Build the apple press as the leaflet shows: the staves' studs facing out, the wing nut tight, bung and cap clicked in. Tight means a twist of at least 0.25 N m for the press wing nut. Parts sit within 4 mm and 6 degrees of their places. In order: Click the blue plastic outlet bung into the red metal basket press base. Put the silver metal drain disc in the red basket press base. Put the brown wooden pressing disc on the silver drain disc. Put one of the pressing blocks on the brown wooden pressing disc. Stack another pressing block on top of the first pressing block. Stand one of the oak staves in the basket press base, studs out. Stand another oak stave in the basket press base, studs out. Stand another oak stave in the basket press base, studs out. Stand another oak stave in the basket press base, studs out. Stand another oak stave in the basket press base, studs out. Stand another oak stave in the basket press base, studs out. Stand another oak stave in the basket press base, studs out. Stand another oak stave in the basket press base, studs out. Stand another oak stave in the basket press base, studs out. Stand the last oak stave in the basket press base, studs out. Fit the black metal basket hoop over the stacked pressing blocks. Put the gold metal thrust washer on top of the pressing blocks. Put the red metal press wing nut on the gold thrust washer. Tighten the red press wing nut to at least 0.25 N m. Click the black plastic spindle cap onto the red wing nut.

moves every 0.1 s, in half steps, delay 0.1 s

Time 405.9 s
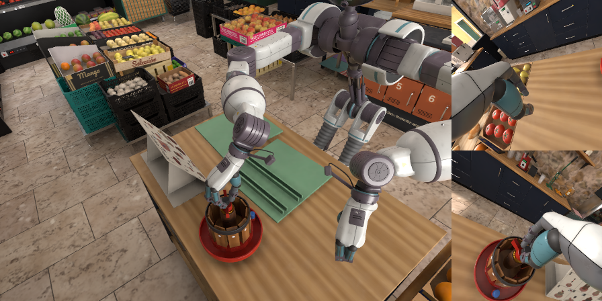C543 R484678385499600500411499454012t522540653i533571654m509574654e504626514 L564689346500600500538500593012t521465653i523419655m508446592e687616391

R503498500t500499500i500501500m500500499
R503494500t500499500m500501500
R503482500i500501500
R503464502t500499500i500501500m500501500
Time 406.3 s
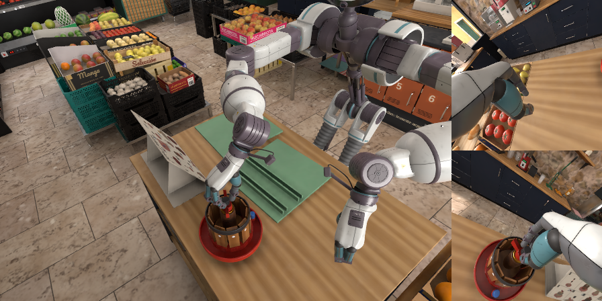C543 R484677385499600500411499454017t522537653i534573655m509576654e504624514 L564690346500600500538500593012t521465653i523419655m508446592e687616391

R504444514500496500500t500496500i500505500m500504500
R504436534500492500500t500492500i500511500m500509500
R508444565500484500500t500490500i500513500m500512500e449468572
R518458593501476498500t500489500i500513500m500512500e434476600
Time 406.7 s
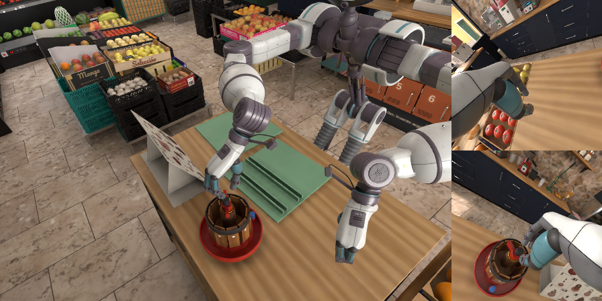C543 R486666390499600500413499451028t522532653i534581655m509582654e501620518 L564690345500600500538500593012t521465653i523419655m508446592e687616391

R534478606501472498500t500489500i500512500m500511500e432492612
R547490606500470497500t500489500i500511500m500511500e440504608
R562504600502470497500t500493500i500508500e451508601
R568504592502472497500e461504591
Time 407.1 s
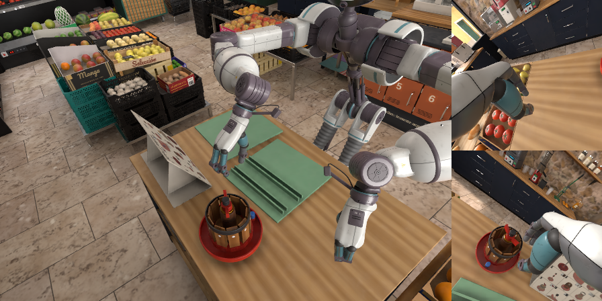C543 R493661411498600499424498435056t522519653i534595655m509596654e488617539 L564690346500600500538500593012t521465653i523419655m508446592e687616391

R569500580502476497500
R560496570502480497500
R543494549502488497500
R525496530
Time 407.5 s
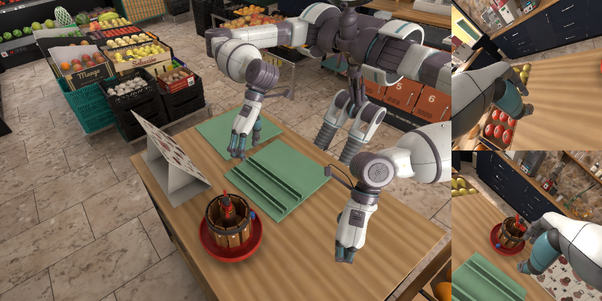C543 R506661427498600499436498423060t522517653i534598655m509598654e481618555 L564690346500600500538500593012t521465653i523419655m508446592e687616391

R511500511
hold
R501502498
hold
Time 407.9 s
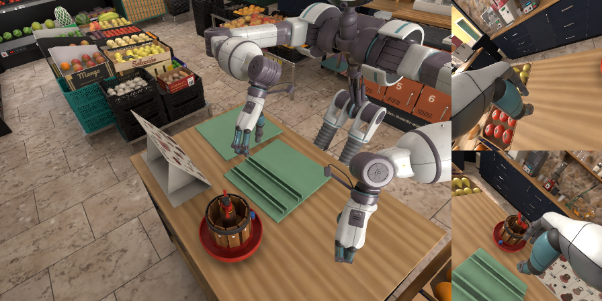C543 R508660429499600500436499423060t522517653i534598655m509598654e480618558 L564690346500600500538500593012t521465653i523419655m508446592e687616391

hold
hold
hold
hold
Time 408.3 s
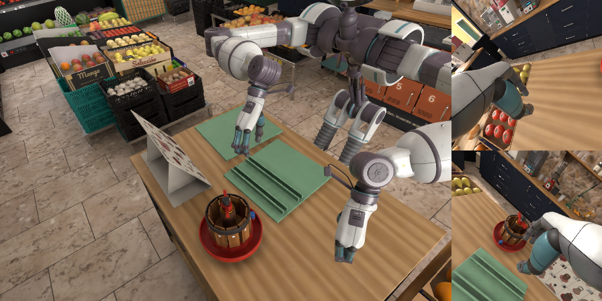C543 R508660429500600500436500423060t522517653i534598655m509598654e480618558 L564690346500600500538500593012t521465653i523419655m508446592e687616391

hold
hold
hold
hold
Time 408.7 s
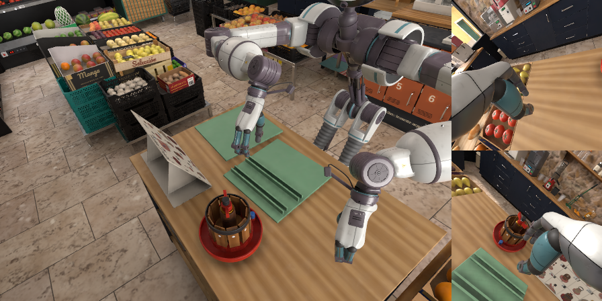C543 R508660429500600500436500423060t522517653i534598655m509598654e480618558 L564690346500600500538500593012t521465653i523419655m508446592e687616391

done
